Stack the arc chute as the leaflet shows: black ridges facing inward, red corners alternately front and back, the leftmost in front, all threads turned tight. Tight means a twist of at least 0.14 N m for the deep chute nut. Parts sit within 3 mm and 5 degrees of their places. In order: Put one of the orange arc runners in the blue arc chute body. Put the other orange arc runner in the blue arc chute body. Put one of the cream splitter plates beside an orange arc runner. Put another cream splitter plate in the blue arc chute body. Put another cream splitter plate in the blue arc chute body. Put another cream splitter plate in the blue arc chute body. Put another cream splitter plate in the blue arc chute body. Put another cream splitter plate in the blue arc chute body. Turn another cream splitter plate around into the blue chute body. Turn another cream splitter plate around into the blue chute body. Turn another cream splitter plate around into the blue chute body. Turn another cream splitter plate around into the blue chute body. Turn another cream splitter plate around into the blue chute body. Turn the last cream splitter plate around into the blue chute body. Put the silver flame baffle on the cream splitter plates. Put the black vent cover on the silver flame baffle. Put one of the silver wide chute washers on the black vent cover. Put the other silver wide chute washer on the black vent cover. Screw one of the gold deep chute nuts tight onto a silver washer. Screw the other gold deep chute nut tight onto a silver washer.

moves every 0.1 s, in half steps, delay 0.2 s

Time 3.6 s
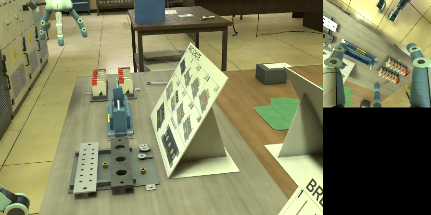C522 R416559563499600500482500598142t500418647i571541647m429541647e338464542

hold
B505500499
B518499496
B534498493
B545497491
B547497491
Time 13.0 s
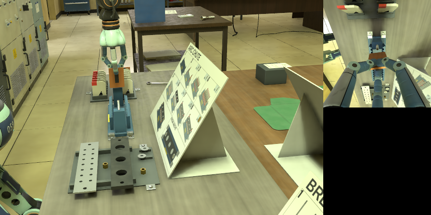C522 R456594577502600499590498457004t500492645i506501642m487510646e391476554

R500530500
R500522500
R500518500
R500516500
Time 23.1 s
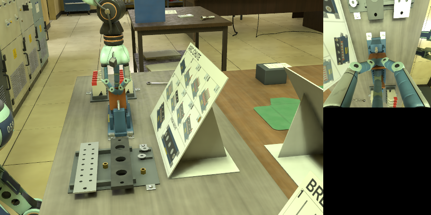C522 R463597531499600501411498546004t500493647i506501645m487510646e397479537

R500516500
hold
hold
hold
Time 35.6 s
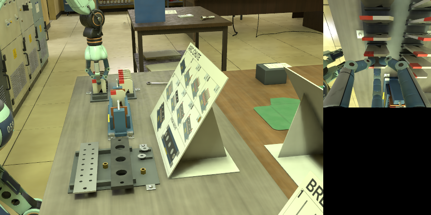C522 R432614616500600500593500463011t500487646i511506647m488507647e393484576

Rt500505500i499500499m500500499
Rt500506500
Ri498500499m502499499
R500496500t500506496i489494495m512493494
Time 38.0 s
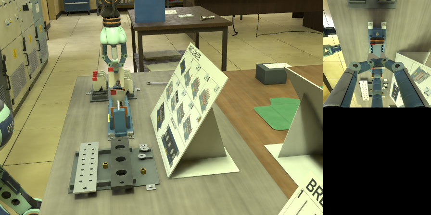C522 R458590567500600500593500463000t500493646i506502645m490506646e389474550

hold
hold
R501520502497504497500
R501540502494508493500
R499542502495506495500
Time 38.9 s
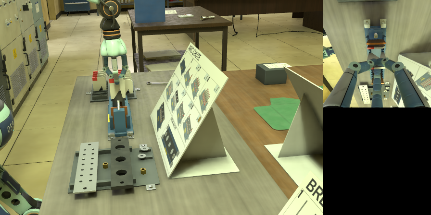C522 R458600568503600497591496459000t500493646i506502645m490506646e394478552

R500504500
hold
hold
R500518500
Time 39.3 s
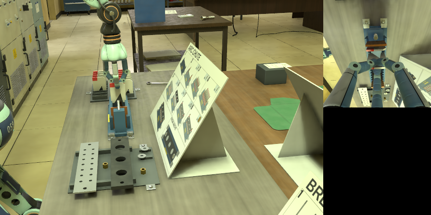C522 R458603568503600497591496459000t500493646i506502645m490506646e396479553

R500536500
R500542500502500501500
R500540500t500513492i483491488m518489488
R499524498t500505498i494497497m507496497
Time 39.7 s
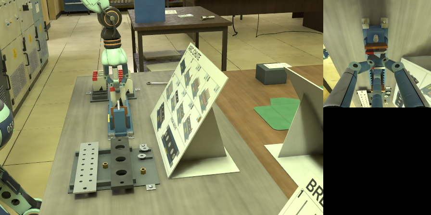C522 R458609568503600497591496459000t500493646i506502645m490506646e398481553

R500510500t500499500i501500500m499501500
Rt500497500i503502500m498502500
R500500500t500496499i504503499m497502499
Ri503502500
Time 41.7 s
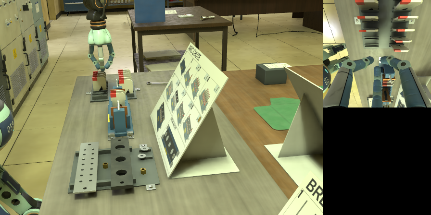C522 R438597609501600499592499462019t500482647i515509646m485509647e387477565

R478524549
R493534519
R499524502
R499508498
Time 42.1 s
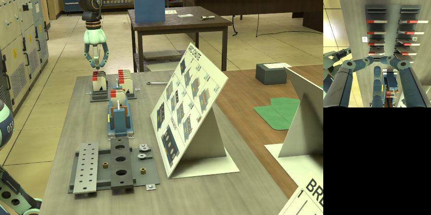C522 R431601623500600500593500462019t500482647i515509646m485509647e387479574

hold
hold
R501516502
R501532504
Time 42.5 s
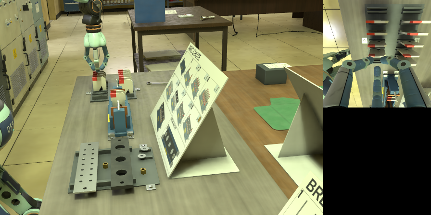C522 R431603623500600500593500462019t500482647i515509646m485509647e388481575

R502536506
R501534504
R499532502
R500526500t500505500i496498500m505497499
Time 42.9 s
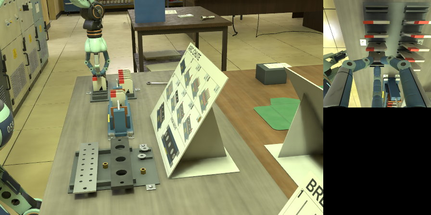C522 R431609624500600500593500462019t500482647i515509646m485509647e390483577

R500518500
R500510500t500505500i496498500m505497500
Rt500505500i496498500m504497500
Rt500505500i496498500m500499500
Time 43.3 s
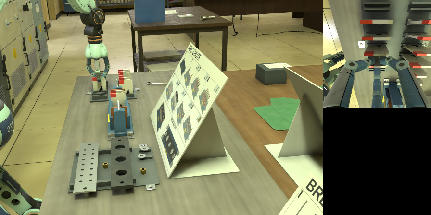C522 R431614624500600500593500462011t500486647i512507647m489507646e392486580

Rt500506500i495497500
Rt500506499i500500499m500500499
Rt500504498i496498498m506496498
Rt500510494i487493492m515491491
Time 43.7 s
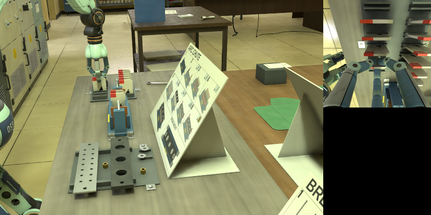C522 R431614624500600500593500462006t500491647i509505647m488507647e392486580

R500496500t500516489i479488485m523486484
R500478500t500518488i478488484m525485481
R500456500t500517489m524485482
R500432500
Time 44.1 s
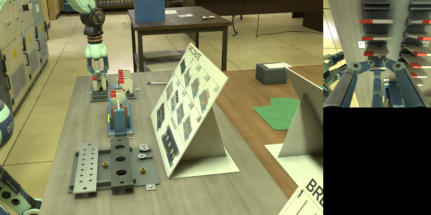C522 R431613624500600500593500462001t500494646i506503645m490507646e392486580

R499412498
R502400493
R507398481
R521422449498500501500
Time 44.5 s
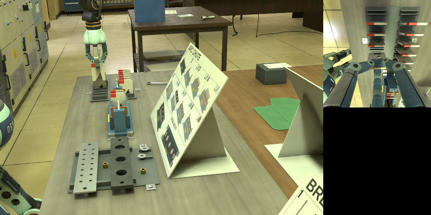C522 R431597623500600501593500462000t500494646i506503645m490507646e387480574

R536454418
R542480402
R545496397
R545500392
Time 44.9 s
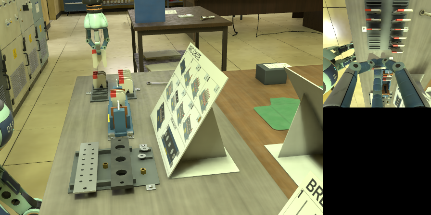C522 R437582610500600501593500462000t500494646i506503645m490507646e381473564

R546500394
R546500394
R545502392
R544502395
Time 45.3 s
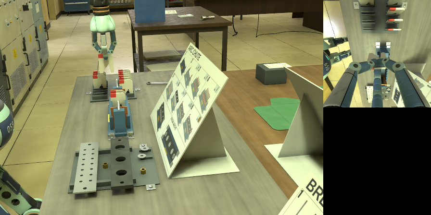C522 R447582587500600501593500462000t500494646i506503645m490507646e381471555

R542504402
R533518423
R522534453
R510544477
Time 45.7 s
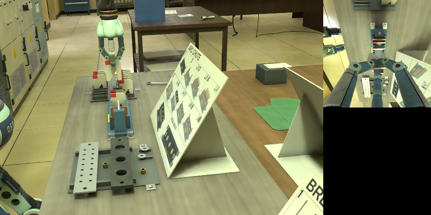C522 R457583565500600501593501462000t500494646i506503645m490507646e385472549

R504544493
R500528500
hold
hold
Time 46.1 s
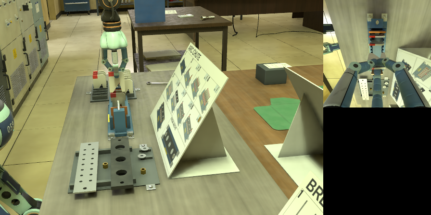C522 R459592560500600500593500462000t500494646i506503645m490507646e391475548

hold
R501520502495504497500
R499538504491508496500
R499542502493508498500
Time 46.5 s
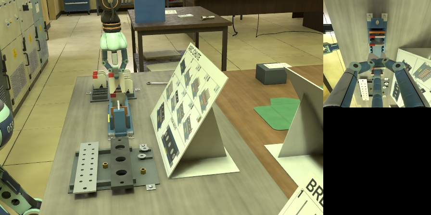C522 R459592561501600500592499462000t500494646i506503645m490507646e391475548

R500534500
R500528500500500500500
R500520500
R500512500
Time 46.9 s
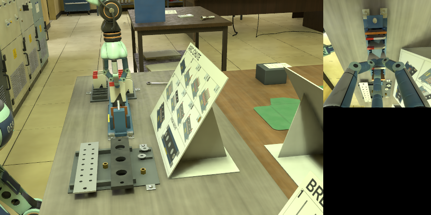C522 R459601561502600496591497458000t500494646i506503645m490507646e395478550

hold
hold
hold
R500518500
R500538500
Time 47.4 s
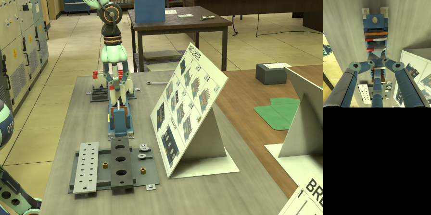C522 R459603561502600496591497458000t500494646i506503645m490507646e397479550

R502544499502500499500
R500540500t500513492i484491489m519488488
R499524498t500505498i494497497m507496497
R500510500t500499500i501500500m499500500
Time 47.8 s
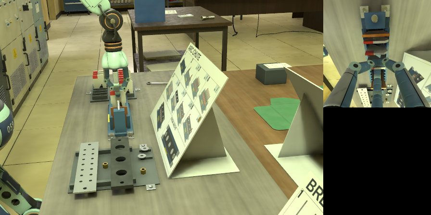C522 R459610561502600496591497458000t500494646i506503645m490507646e400482551

R500502500t500497500i503502500m498501500
Rt500496499i503502499m497502499
hold
Rt500498500
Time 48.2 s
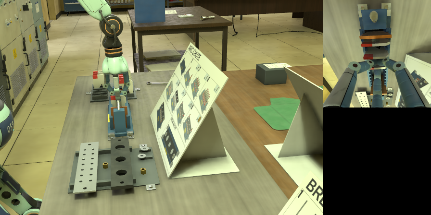C522 R459613561502600497591497458005t500491646i508503645m488508647e402484551

R500496500t500495500i504503501m497501500
R500474500t500494501i505504502m498500501
R501450502502500501500
R494430510505500503500i503502501
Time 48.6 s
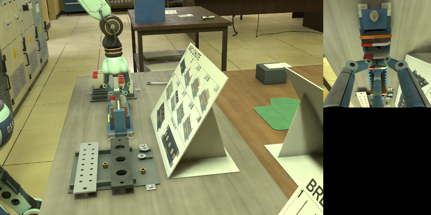C522 R459613561502600497591497458011t500487646i510505645m486509646e402484551

R488424526505500503500
R476448558503498503500t500499500m500500499
R466482590502498501500
R462500604
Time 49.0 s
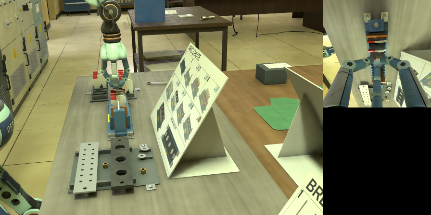C522 R458599563501600499591499458019t500483646i515508646m484509647e394477550

R460500604500498500500
R459500602
R459500602502498501500
R461500602
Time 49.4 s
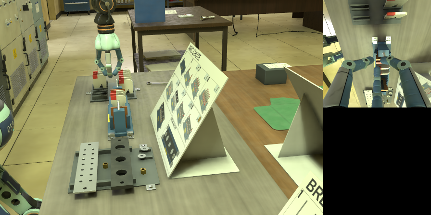C522 R449597585501600499591499460019t500482646i515509646m484509646e390476557

R459500602502498501500
R458502605
R459502602502498499500
R464504597
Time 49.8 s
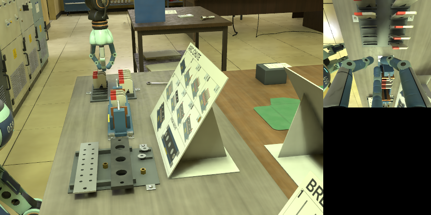C522 R440597607500600500592500461020t500482646i515509646m484509646e388477566

R467508586501498502500
R479524553501498502500
R493536519
R499526502
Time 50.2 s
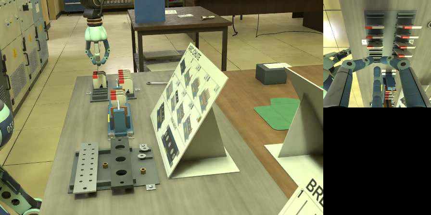C522 R431598628500600499592500462020t500482646i515509646m484509646e387481576

hold
R500500500
hold
R500502500
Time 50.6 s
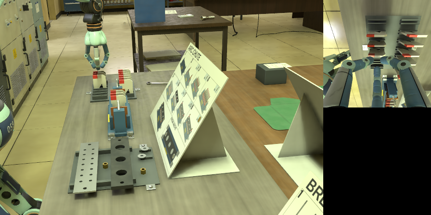C522 R430603631500600500593500462020t500482646i515509646m484509646e388483579

R501516502
R501530504
R500536506
R499534504
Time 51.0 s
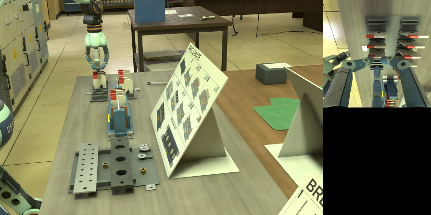C522 R430605631500600500593500462020t500482646i515509646m484509646e389484580

R501530502
R500526500t500504500i496498500m503498500
R500518500
R500510500t500504500i496498500m504498500
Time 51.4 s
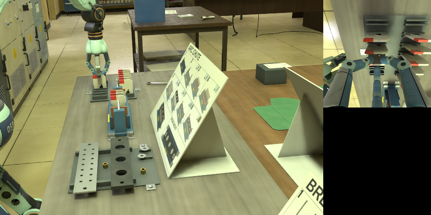C522 R430612632500600500593500462019t500482646i515509646m484509646e391488583

Rt500504500i496498500m504498500
Rt500504500i496498500m504498500
Rt500504500i496497500m504498500
Rt500505500i499500500m499500500
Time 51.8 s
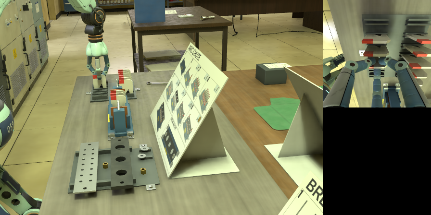C522 R430614632500600500593500462009t500488646i510506647m488507647e392489584

Rt500505500
Rt500506499
R500498500t500504497i493496496m508495496
R500478500t500509494i484491491m518490490
